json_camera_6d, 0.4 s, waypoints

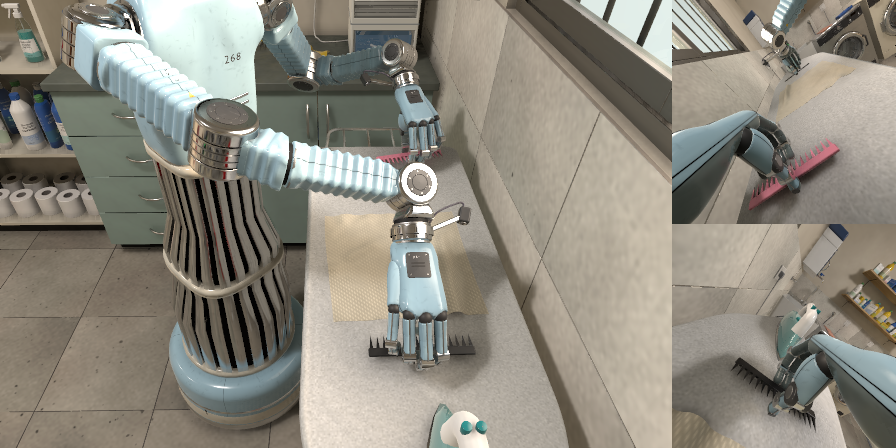R 134 187 723, 0 79 62, 2 62 -79, 30, tips 17 52 128, 25 98 127, 7 100 128, -11 94 123, -27 96 106. L 181 -167 1141, 0 78 62, -27 -60 75, 30, tips 16 -52 130, 25 -98 127, 7 -100 127, -11 -93 122, -28 -97 106. Camera 1520, 1 -76 -65
{"right": {"position": [0.134, 0.187, 0.723], "rotation": [1.000, -0.013, 0.014, 0.019, 0.618, -0.786], "gripper": 0.030, "thumb": [0.017, 0.052, 0.128], "index": [0.025, 0.098, 0.127], "middle": [0.007, 0.100, 0.128], "ring": [-0.011, 0.094, 0.123], "little": [-0.027, 0.096, 0.106]}, "left": {"position": [0.181, -0.167, 1.141], "rotation": [-0.964, 0.167, -0.207, -0.266, -0.600, 0.754], "gripper": 0.030, "thumb": [0.016, -0.052, 0.130], "index": [0.025, -0.098, 0.127], "middle": [0.007, -0.100, 0.127], "ring": [-0.011, -0.093, 0.122], "little": [-0.028, -0.097, 0.106]}}

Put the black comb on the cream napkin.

{"right": {"position": [0.135, 0.166, 0.706], "rotation": [1.000, -0.015, 0.017, 0.023, 0.619, -0.785], "gripper": 0.014, "thumb": [0.017, 0.064, 0.128], "index": [0.024, 0.087, 0.127], "middle": [0.007, 0.088, 0.127], "ring": [-0.011, 0.090, 0.123], "little": [-0.027, 0.092, 0.106]}, "left": {"position": [0.181, -0.189, 1.125], "rotation": [-0.965, 0.166, -0.204, -0.263, -0.598, 0.757], "gripper": 0.015, "thumb": [0.016, -0.058, 0.128], "index": [0.025, -0.094, 0.127], "middle": [0.007, -0.093, 0.126], "ring": [-0.011, -0.093, 0.123], "little": [-0.028, -0.094, 0.106]}}
